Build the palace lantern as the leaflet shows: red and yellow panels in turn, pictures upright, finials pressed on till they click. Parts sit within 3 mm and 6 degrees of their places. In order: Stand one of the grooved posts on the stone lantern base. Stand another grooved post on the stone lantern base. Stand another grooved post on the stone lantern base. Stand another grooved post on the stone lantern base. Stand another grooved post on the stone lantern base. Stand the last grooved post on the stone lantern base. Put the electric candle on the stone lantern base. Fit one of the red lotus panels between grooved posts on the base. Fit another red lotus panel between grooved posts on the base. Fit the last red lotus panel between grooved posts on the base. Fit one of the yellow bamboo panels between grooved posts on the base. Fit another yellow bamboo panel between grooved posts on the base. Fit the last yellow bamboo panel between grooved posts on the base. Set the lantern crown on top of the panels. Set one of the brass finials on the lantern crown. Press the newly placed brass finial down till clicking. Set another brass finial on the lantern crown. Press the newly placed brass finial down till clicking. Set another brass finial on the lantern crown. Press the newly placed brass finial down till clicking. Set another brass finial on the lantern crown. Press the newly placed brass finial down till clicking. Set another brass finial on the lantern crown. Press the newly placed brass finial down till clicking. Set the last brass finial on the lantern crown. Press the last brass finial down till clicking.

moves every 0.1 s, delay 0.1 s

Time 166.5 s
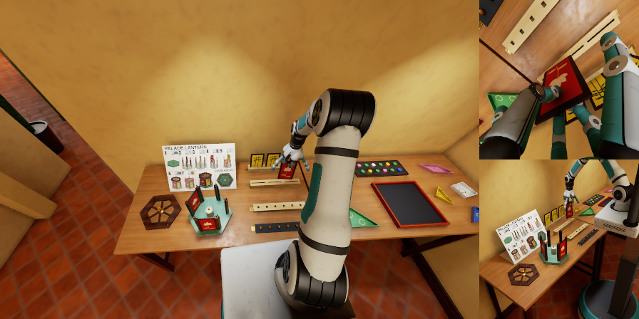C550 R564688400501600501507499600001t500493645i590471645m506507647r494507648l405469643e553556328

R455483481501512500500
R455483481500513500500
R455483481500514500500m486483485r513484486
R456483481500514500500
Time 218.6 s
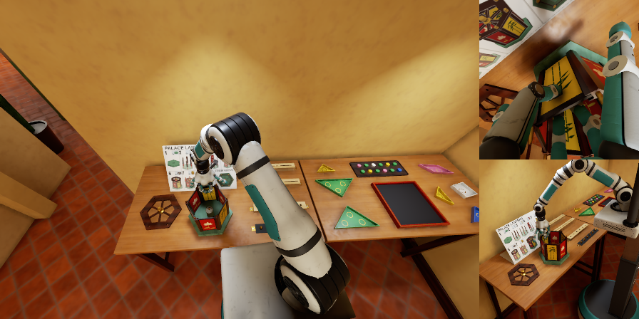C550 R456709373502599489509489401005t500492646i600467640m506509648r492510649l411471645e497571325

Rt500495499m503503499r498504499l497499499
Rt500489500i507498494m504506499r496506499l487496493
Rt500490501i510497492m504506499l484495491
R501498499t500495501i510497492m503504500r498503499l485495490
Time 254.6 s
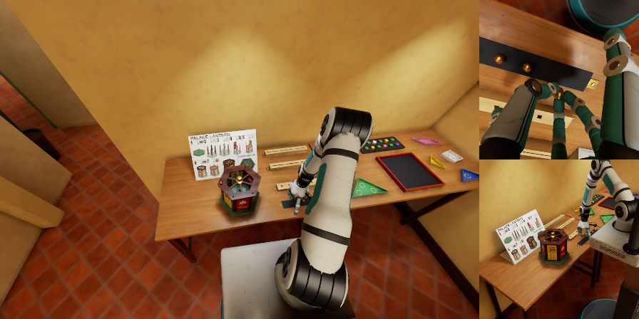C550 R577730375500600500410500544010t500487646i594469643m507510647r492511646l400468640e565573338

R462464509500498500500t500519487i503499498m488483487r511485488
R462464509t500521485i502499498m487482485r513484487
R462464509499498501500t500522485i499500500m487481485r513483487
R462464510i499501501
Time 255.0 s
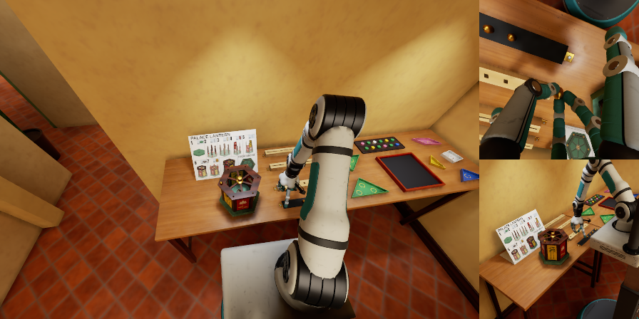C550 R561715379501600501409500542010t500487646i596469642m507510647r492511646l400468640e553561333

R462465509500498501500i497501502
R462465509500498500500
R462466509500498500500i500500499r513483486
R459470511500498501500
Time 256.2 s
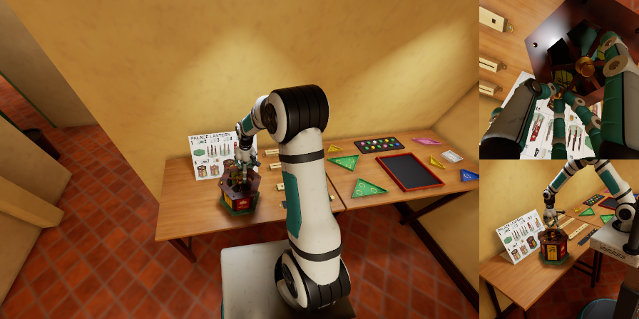C550 R503683394501600500406501534010t500488646i590471645m507510647r492511646l400468640e525551321

R458497511500498501500
R469509508
R481521504
R492523501
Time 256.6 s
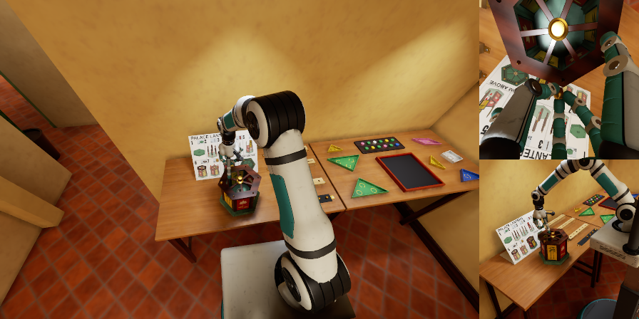C550 R485682399501600500405501531010t500488646i590471645m507510647r492511646l400468640e517557325

R498518500
R501510499
hold
hold
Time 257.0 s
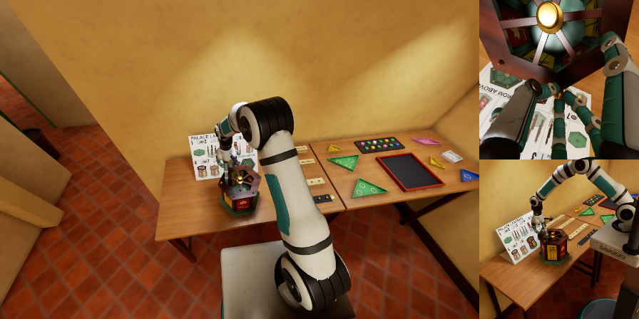C550 R483691399500600500405500531010t500488646i590471645m507510647r492511646l400468640e515562328

hold
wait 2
R502499499
R503499499
hold
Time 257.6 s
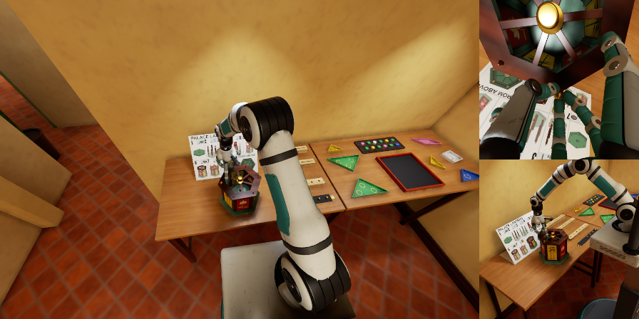C550 R483691399500600500405500531010t500488646i590471645m507510647r492511646l400468640e515562328

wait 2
R501500499
R501502498
R501504498
R501505498
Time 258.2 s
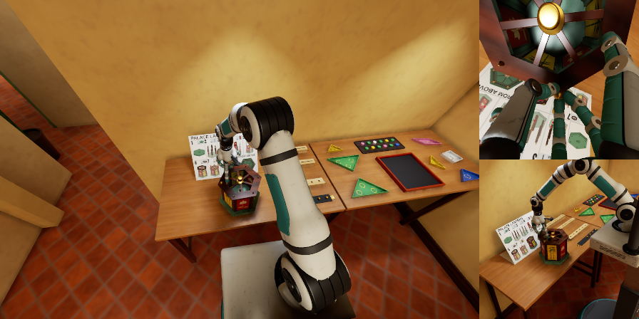C550 R483691399500600500405500531010t500488646i590471645m507510647r492511646l400468640e515562328

R501504499
R501504499
R501504499
R501504499
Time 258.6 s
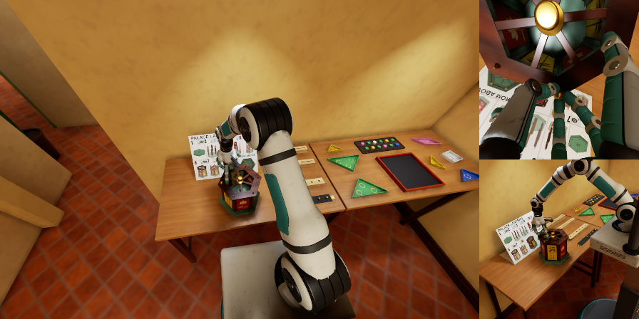C550 R483694399500600500405500531010t500488646i590471645m507510647r492511646l400468640e514563329

R501503499
hold
R502501499
hold
hold
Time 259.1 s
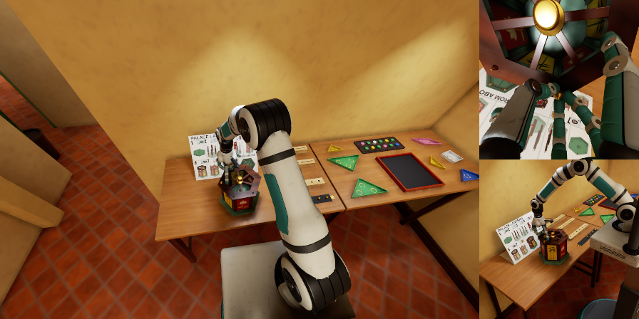C550 R483695399500600500405500531010t500488646i590471645m507510647r492511646l400468640e514564330

Rt500521486m487482486r513484487
Rt500510494m493491494r507492494
R501500499t500499500m500499500r500499500
R501499499m500501500r499500500
Rm501501500r500501500
R502498498t500500499r500501499
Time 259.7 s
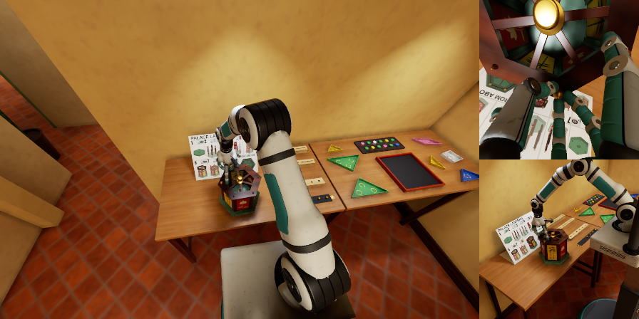C550 R483695399500600500405500531013t500485647i590471645m508511647r491512647l400468640e514564330

Rt500499499m501501499r500501499
R501495499t500498499m501502499r499502499
R501492499
R501491499t500499500i502500499r499501500l499500499
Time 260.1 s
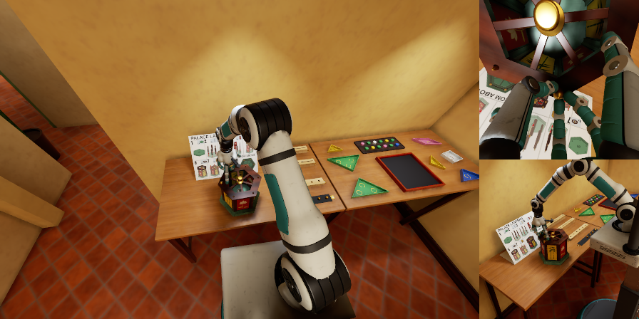C550 R483694399500600500405500531016t500484646i590471645m509512647r491513646l400468640e514563329

R501492499t500499501i512496493m501502500l493498495
R501495499i517494489r500500501l492497494
Ri517494488l492497493
Ri512496491l494498495
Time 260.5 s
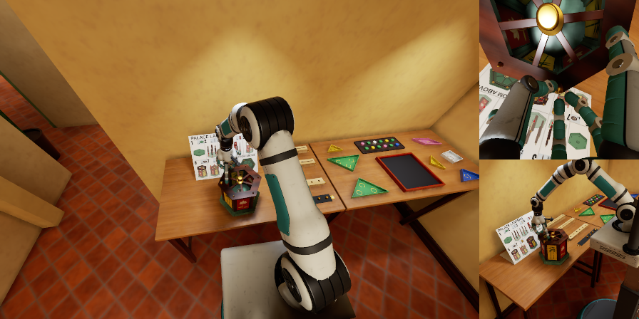C550 R483691399500600500405500531019t500483646i599468640m510514646r490514646l395466636e515562328

Ri508498494
Rt500501500i505499496m499499500r501499500l494498495
Rt500505500m497496500r503496500
R502500499
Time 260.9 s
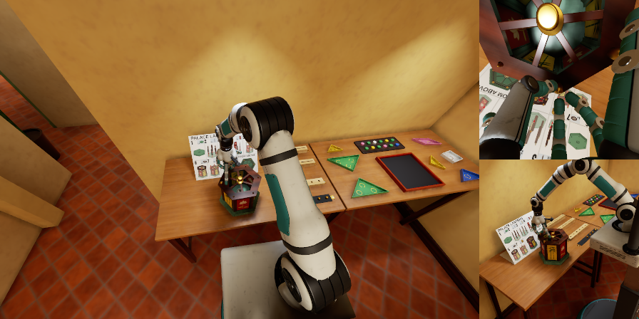C550 R483691399500600500405500531019t500483646i612464630m510514646r490514646l390464632e515562328

Rt500505500m497496500r503496500
R501501499t500505500m497496500r503496500
R501501499t500505500m497496500r503496500
R501502499t500505500m497495500r503495500
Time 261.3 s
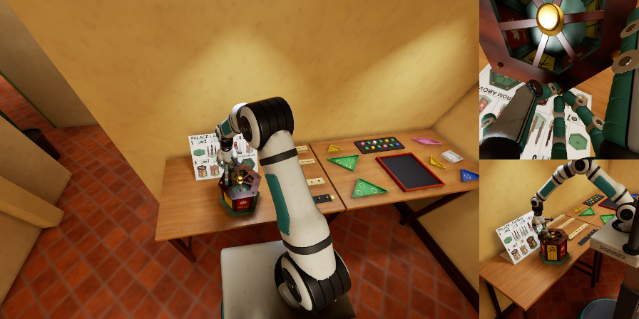C550 R483692399500600500405500531008t500489647i613464629m507510647r493510647l389464631e515562328

R502503498t500499500m496494501r501499499
R502505497t500501499m495494501r502498498
R502508497t500507496i499500501m495496495r505494496l499500499
R502509497i498501502r505495497l501500500
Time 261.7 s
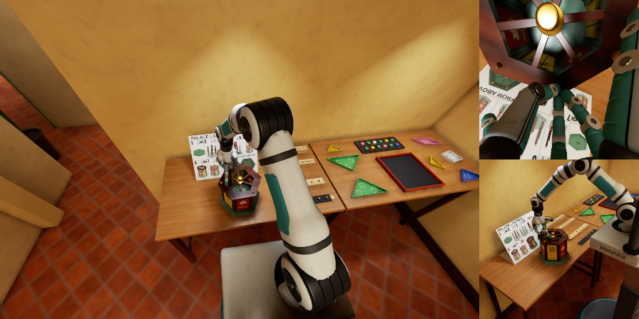C550 R483692399500600501405500531004t500490647i613464629m506506650r493508647l389464631e514562329

R503509498i497501502l501500501
Ri497501502
R502508497
Ri497501503l499500499
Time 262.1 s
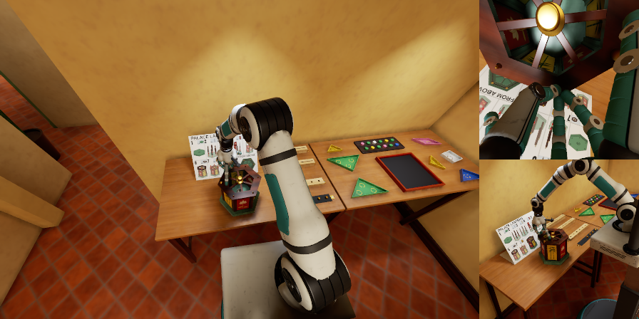C550 R483693400500600501405500531004t500492646i609465632m507508647r494508647l392465633e514563329

R502506497t500504498i498501502m496496498r503495498
R502498497t500501499i499500500m499499499r501498499
R503488497t500499500i501500499m500501500r500501500
R505473497i502499498m501501500
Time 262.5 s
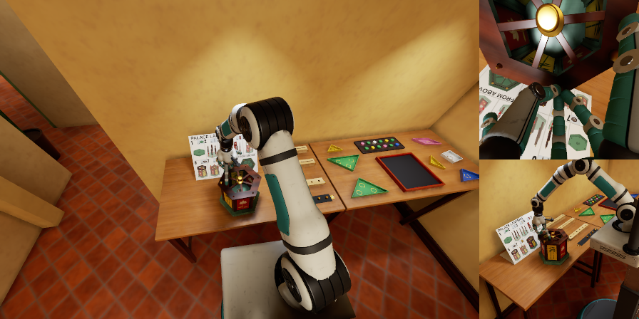C550 R483692399500600500405500531003t500492646i607465634m507507647r493508648l391465633e515562328

R510463497t500497501i503499498m501503500r499502500
R521470494t500494500i503499498m502505499r498504499l498499498
R533484492500501500500t500491500i503499498m504507500r496506499l497499497
R544498491t500489500i502499498m505509500r495508499
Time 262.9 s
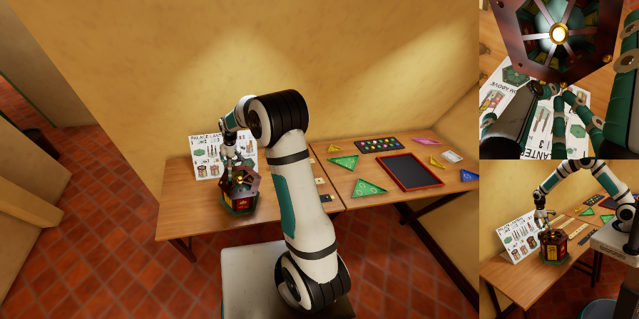C550 R490680397500600500405500531010t500487646i611464631m508510646r492511647l390464632e519555323

R550509490500502500500
R552513489m502504500
R552513488499502500500i502499498
R552513488500502499500
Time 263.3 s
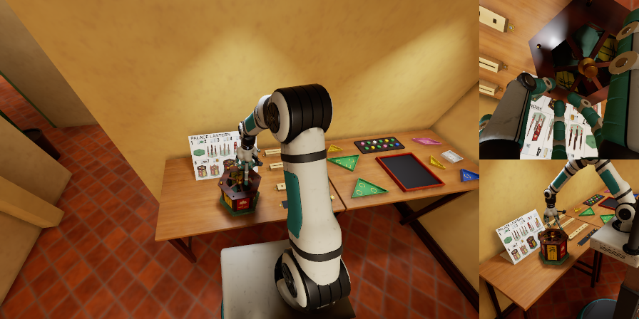C550 R511684393499600500406499534028t500478647i611464631m513518647r488518646l388464630e528551321

R552514488500502499500
R551515489500502500500i501500499
R550516489500502500500
R548521489500502499500
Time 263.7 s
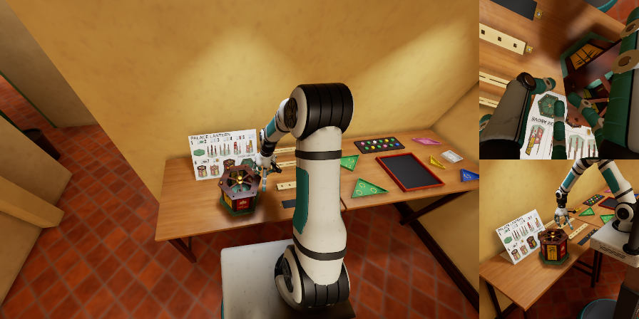C550 R533690389499600500407499537028t500478647i612463629m513518647r487518646l388464629e537550322

R546527489500502499500
R545530490500502499500
R544530490500502500500i502499498
R543530490500502500500
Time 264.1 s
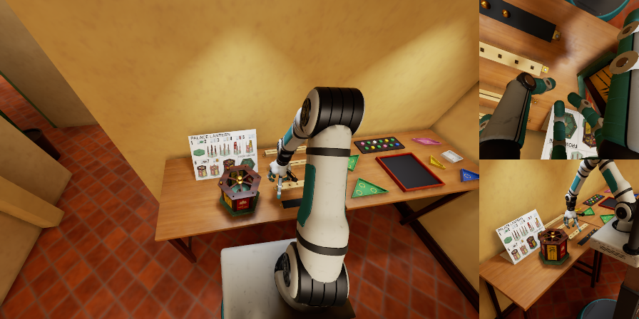C550 R552702384500600500408500539028t500478647i611464631m513518647r487518646l388464629e546554327

R543530490501502499500
R543531490501502499500i501500499
R543530490
R543530490500501500500
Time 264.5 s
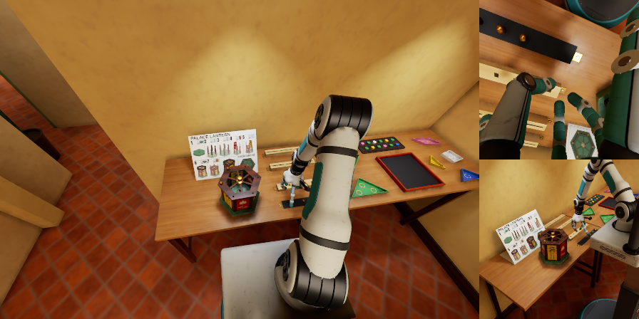C550 R571716381500600500409500542028t500478647i612463629m513518647r487518646l388464629e558562333

R543530490500502499500
R540528491
R535525492
R528519493500501500500
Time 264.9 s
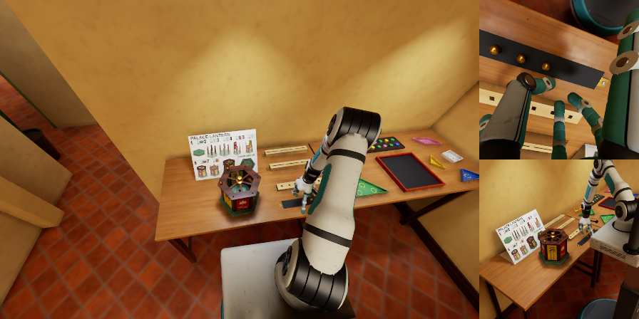C550 R589729377500600500410500543028t500478647i611464631m513518647r487518646l388464629e570573336

R520513495
R510507497
hold
hold
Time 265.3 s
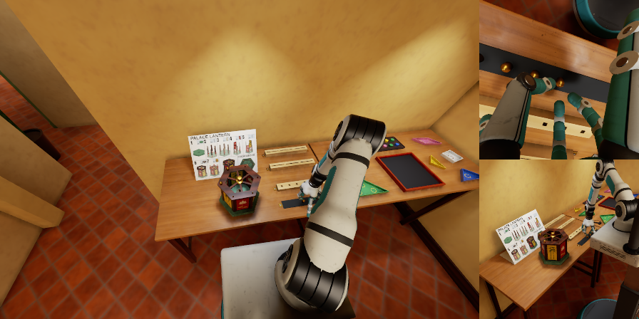C550 R596735375499600499410500544028t500478647i611464631m513518647r487518646l388464629e577579337

hold
hold
hold
R499499499
R498499499
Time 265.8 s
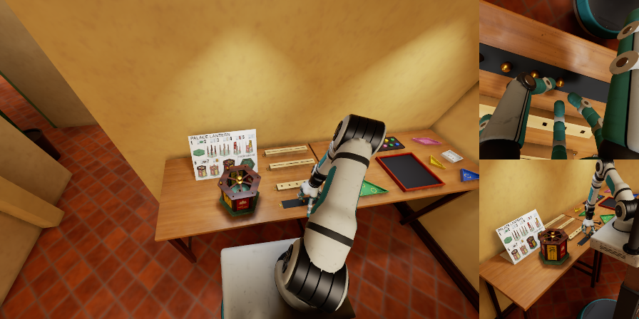C550 R596735375500600499410500544028t500478647i611464631m513518647r487518646l388464629e577579337

hold
hold
hold
R500508499
R500518499
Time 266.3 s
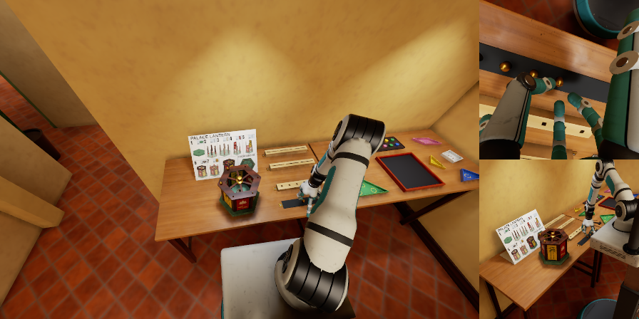C550 R596735375500600499410500544028t500478647i611464631m513518647r487518646l388464629e577579337

R500521498
R500517499
R499509499
hold
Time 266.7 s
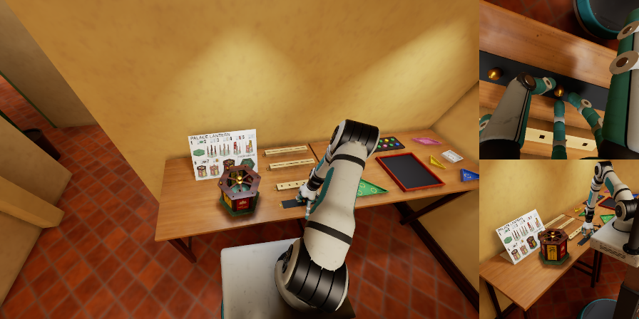C550 R596743375500600499410500544028t500478647i611464631m513518647r487518646l388464629e578586340

hold
R500499499
Rt500502500m499499500r500499500
Rt500505500m497496500r502496500
hold
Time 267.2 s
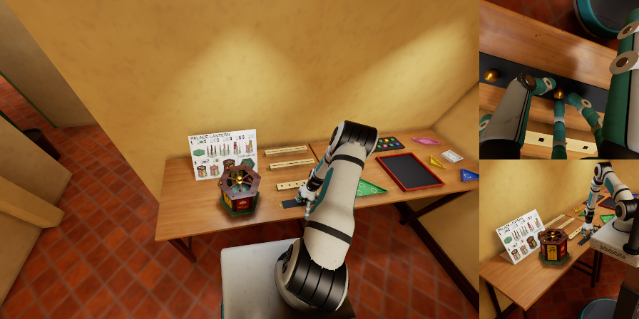C550 R595743375500600499410500544027t500479647i611464631m513517647r487518646l388464629e578587340

Rt500505500m497496500r503496500
Rt500505500m497496500r503496500
Rt500505500m497496500r503496500
Rt500505500m497495500r503496500
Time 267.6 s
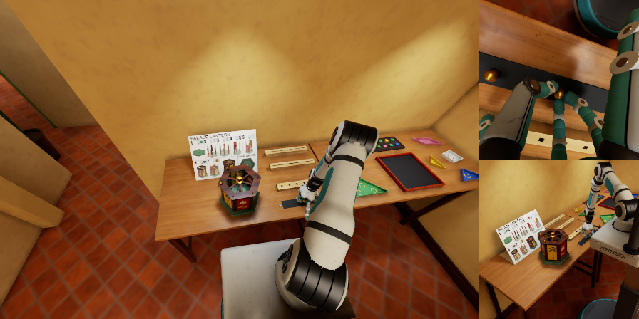C550 R595743375500600499410500544015t500485647i611464631m509513647r490513647l388464629e578587340

Rt500501499m499499499r501499499
Rt500509494i500500499m494492494r505493495l502501502
Rt500518488i497501502m490486489r510487490l505502504
Rt500524483i495502505m487482485r513483486l506502505
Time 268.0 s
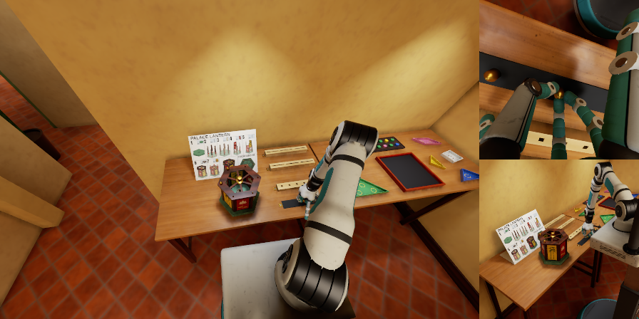C550 R595743375500600499410500544011t500487646i610464632m508511647r491511646l389464630e578587340

Rt500523484i495502504m487483486l506502505
Rt500522485i496501503r512484487l506502505
Ri496501503l506502504
Ri494502504l506502504
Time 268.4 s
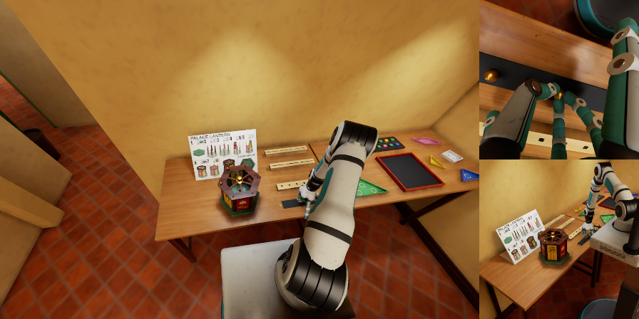C550 R595743375500600499410500544010t500488646i603467638m508511646r492511646l396466636e578587340

R500498499i496501503l507502504
R500492499l507502504
R499485499i498501501l507502504
R494476498i500500499r513484487
